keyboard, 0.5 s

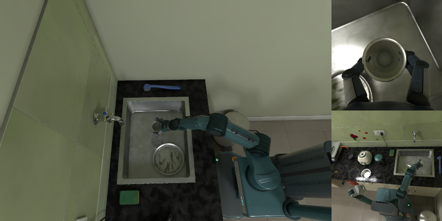R -44 1160 392, -59 79 20, 33 1 94, 57, tips 0 -41 122, 10 31 123, -10 31 123. Camera 1256, 1 92 40, 100 -1 0

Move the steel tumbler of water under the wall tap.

> a70 s37 x15
